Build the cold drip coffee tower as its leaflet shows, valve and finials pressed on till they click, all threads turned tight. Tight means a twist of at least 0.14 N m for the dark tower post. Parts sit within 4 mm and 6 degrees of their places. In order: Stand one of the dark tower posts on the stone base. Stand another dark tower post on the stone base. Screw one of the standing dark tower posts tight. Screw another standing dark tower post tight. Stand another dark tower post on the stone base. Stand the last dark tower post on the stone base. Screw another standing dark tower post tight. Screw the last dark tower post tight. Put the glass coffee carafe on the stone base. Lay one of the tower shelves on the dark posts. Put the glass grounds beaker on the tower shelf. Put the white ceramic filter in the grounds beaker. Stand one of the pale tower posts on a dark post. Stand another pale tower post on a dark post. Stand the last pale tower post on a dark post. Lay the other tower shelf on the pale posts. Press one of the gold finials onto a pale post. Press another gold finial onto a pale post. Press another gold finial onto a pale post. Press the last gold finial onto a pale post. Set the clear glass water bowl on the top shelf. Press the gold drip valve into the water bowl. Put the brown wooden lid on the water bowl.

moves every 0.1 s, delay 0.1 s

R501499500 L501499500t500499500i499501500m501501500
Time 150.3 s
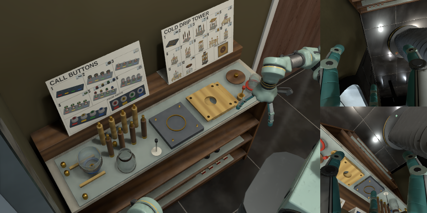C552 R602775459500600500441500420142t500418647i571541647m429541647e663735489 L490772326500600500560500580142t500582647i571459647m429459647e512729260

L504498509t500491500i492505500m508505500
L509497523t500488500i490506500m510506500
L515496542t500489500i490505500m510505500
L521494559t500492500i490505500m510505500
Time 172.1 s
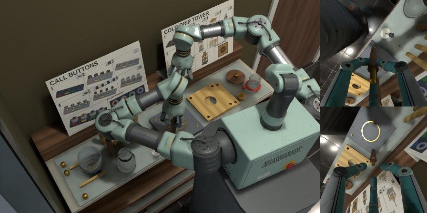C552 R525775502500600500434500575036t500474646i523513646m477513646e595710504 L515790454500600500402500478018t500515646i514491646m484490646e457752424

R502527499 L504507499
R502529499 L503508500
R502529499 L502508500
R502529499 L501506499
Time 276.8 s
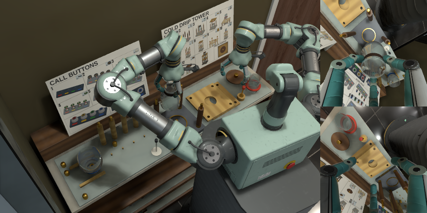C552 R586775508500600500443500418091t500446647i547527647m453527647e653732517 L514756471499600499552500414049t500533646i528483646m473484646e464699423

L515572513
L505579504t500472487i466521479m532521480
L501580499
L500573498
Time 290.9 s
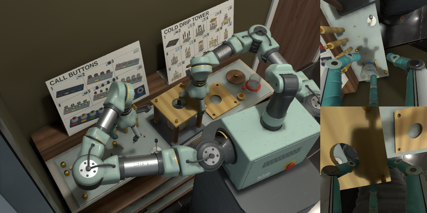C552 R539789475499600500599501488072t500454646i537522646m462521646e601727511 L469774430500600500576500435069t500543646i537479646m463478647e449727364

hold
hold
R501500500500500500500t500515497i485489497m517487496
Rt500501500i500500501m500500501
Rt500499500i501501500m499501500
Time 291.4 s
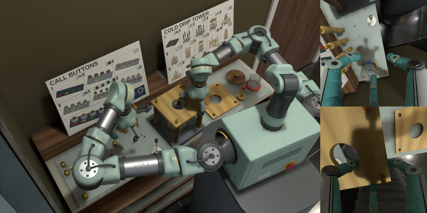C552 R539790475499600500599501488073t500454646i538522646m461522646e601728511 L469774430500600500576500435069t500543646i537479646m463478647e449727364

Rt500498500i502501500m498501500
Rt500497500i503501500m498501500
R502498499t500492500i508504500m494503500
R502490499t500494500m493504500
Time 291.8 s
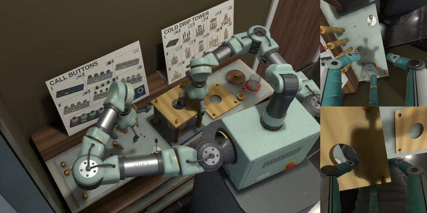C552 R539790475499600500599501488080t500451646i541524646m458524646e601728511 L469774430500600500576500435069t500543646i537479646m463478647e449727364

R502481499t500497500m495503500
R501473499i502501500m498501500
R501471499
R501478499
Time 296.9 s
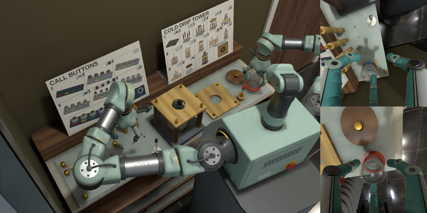C552 R621813535500600500599500487070t500456646i538522647m463522646e684737506 L469774430500600500576500435069t500543646i537479646m463478647e449727363

Rt500512500i490494500m510494500
Rt500506498i491495497m508495497
R501499499t500517494i478487490m522487491
Rt500527488i467480480m534480481
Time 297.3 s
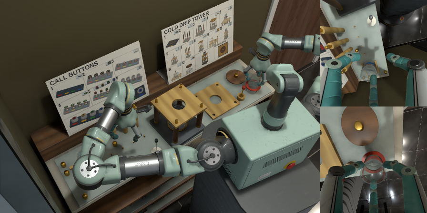C552 R621813535500600500599500488054t500465647i530518647m469518647e684737506 L469774430500600500576500435069t500543646i537479646m463478647e449727363

Rt500529487i466480480m535480480
Rm535480479
R500490499i466480480m536480479
R500476499
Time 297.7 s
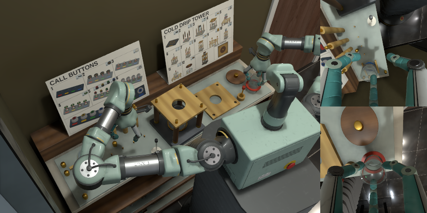C552 R621813535500600500599500488051t500466646i529517646m470517646e684737506 L469774430500600500576500435069t500543646i537479646m463478647e449727364

R499457499
R497439497
R489429493
R478426486
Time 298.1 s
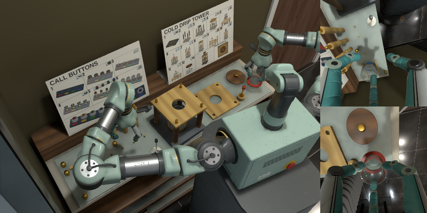C552 R621803535500600500599500488051t500467646i529517646m471517646e684733505 L469774430500600500576500435069t500543646i537479646m463478647e449727364

R464434477
R451446469
R441459464
R434470460
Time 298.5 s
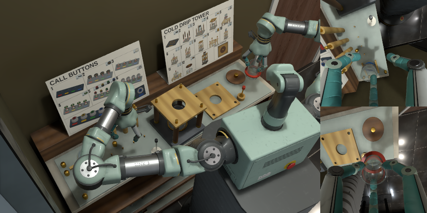C552 R611781530499600500599501488051t500467646i529516646m471517646e679722507 L469774430500600500576500435069t500543646i537479646m463478647e449727364

R432477459
R430481457
R430482457
R431483457
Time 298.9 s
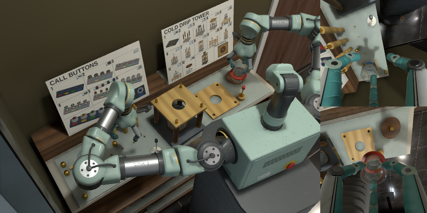C552 R590773517500600500599500488051t500467646i529516646m471517646e660716513 L469774430500600500576500435069t500543646i537479646m463478647e449727364

R431483457
R431483457
R431483458
R431482458
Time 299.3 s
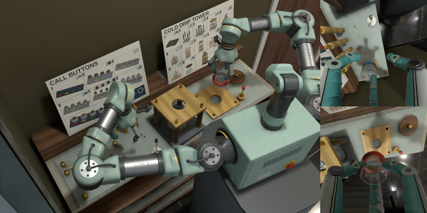C552 R567768504500600500599500488051t500467645i529516646m471517646e636713515 L469774430500600500576500435069t500543646i537479646m463478647e449727363

R431483457
R431483457500501501500
R431488458i465481480
R433494459
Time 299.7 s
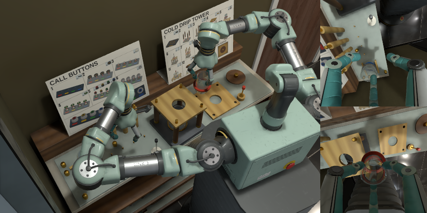C552 R544763491500600500599500488051t500467645i529516646m471517646e612708510 L469774430500600500576500435069t500543646i537479646m463478647e449727364

R442505464
R458517473
R476520484
R490515492
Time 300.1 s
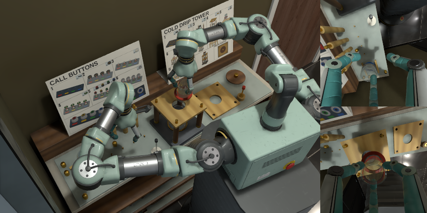C552 R524763479500600500599500487051t500467645i528517646m470517646e591708501 L469774430500600500576500435069t500543646i537479646m463478647e449727364

hold
hold
hold
hold
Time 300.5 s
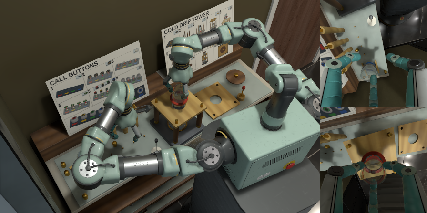C552 R522768477500600500599500487051t500467645i528517646m470517646e588711500 L469774430500600500576500435069t500543646i537479646m463478647e449727364

hold
hold
hold
R503498500
hold
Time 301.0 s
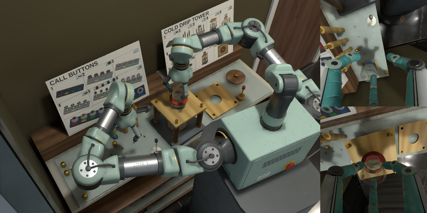C552 R521768477500600500599500487051t500467645i528517646m470517646e588711500 L469774430500600500576500435069t500543646i537479646m463478647e449727364

Rm537481478
hold
hold
R501502499499500500500
R502505499
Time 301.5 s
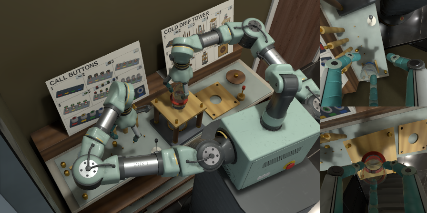C552 R522768477500600500599500487051t500467645i529517646m471517646e589711501 L469774430500600500576500435069t500543646i537479646m463478647e449727364

R502509499
R502511499
R502514499
R502517499e497517503
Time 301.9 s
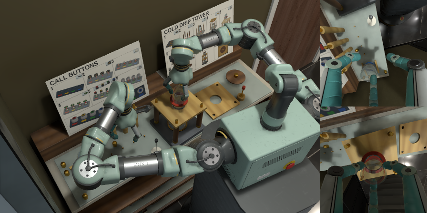C552 R522770477500600499599500487051t500467645i529517646m471517646e589713501 L469774430500600500576500435069t500543646i537479646m463478647e449727364

R502518499
R501516500
R501510500
hold
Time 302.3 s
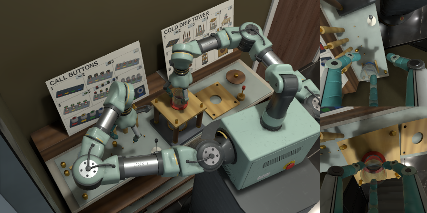C552 R522776477500600499599500487051t500467645i529517646m471517646e588718502 L469774430500600500576500435069t500543646i537479646m463478647e449727364

hold
hold
Rt500514496i481489493m520489492
R502500499500499500500t500501500i499500500m500500501
Rt500499500i501501500m499501500
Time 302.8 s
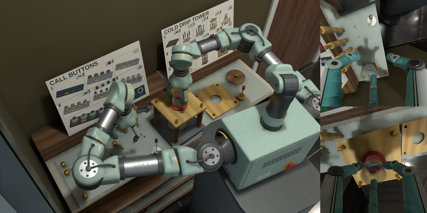C552 R522777477500600499599500487052t500466646i529517646m470518646e588719502 L469774430500600500576500435069t500543646i537479646m463478647e449727364

Rt500498500i502501500m498501500
Rt500497500i502501500m498501500
R501497499t500493500i506503500m494503500
R501483499t500492500i506503500
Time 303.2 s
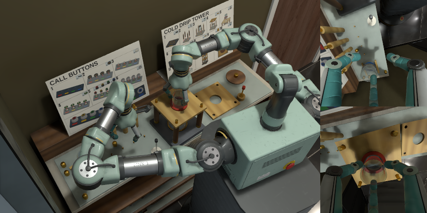C552 R522777477500600499599500488058t500463646i532519646m468519646e588719502 L469774430500600500576500435069t500543646i537479646m463478647e449727364

R503467500t500495500
R513451505500501500500
R526445511t500500501
R546460521
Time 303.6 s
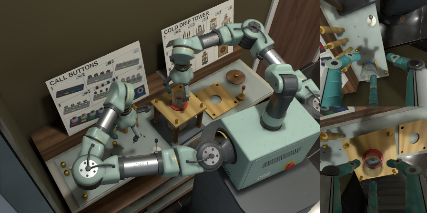C552 R523768478500600499599500488070t500457646i537521646m463521646e589713502 L469774430500600500576500435069t500543646i537479646m463478647e449727364

R562482528
R574502534
R578510537e576512530
R579513537
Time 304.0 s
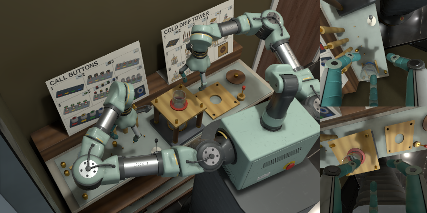C552 R542762487500600499599500487070t500457647i537522646m463521646e606707508 L469774430500600500576500435069t500543646i537479646m463478647e449727364

R579514536
R579515536501500499500
R578514535
R571513532
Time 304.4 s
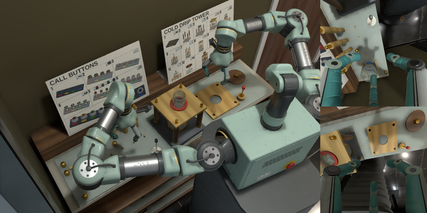C552 R567766499500600499599500487070t500457647i537522646m463521646e632711515 L469774430500600500576500435069t500543646i537479646m463478647e449727364

R560510527
R540507518
hold
hold
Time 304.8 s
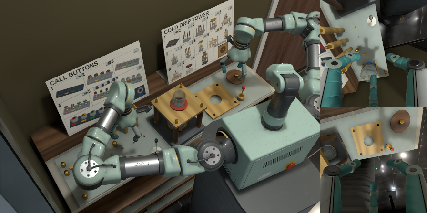C552 R585770507500600500599500487070t500457647i537522646m463521646e654714514 L469774430500600500576500435069t500543646i537479646m463478647e449728363

R503499500
hold
hold
L513506504500503501500t500492501i493504501m508505500
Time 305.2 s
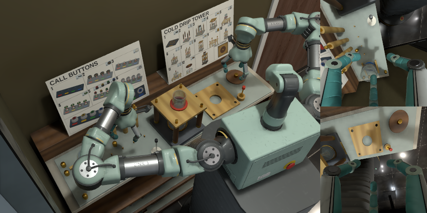C552 R585770508500600500599500487070t500457647i537522646m463521646e656714514 L469774430500600500576500435069t500543646i537479646m463478647e449728363

L525514510500506501500t500489501i490506501m511506500
L541526518500510501500t500489500i490506500m511506499
L552533523500513500500t500487500i489506500m511507500
L558540526500515500500t500493500i494503500m505503500e495490561
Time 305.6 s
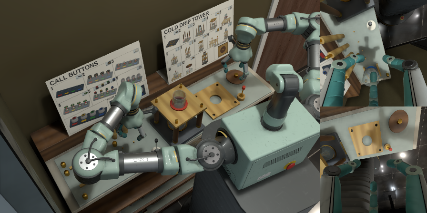C552 R586770508500600500599500487070t500457647i537522646m463521646e656714514 L476780433499600500571501430047t500531647i527484647m473484647e448726368

L558543525500515499500t500491497i489506496m511506496
R501499499 L548541520501512499500t500497500i497502500m503502500
L535536513501509499500t500494498i492505497m508505497
L521524507t500485493i482511490m518511490
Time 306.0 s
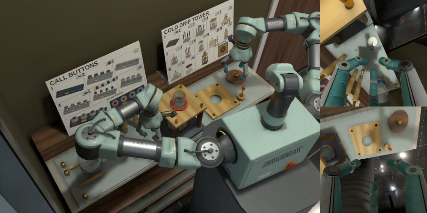C552 R586770508500600500599500487070t500457647i537522646m463521646e656714514 L493793441499600499560500420028t500522646i519489646m481489645e447724388

Lt500499500i498501500m502501500
L504504500t500493498i491505496m509505496
Lt500508505i510494506m490494506
hold
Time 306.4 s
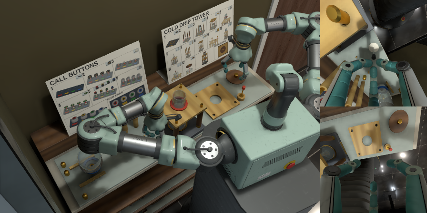C552 R586770508500600500599500487070t500457647i537522646m463521646e656714514 L497798442499600500557500418007t500514643i509495642m491495642e447726395

hold
hold
L501508500
L501517500
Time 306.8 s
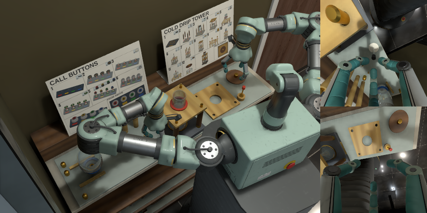C552 R586770508500600500599500487070t500457647i537522646m463521646e656714514 L497798443500600500557500418025t500521647i518490646m482490646e447726394

L501524499
L501524499500501500500
L501517499
hold
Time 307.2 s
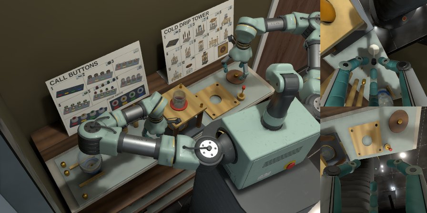C552 R586770508500600500599500487070t500457647i537522646m463521646e656714514 L497805443500600500557500418025t500521647i518490646m482490646e447730396

hold
hold
hold
Lt500495499i497502500m503502500
L501499500500499500500i496502500m504502500
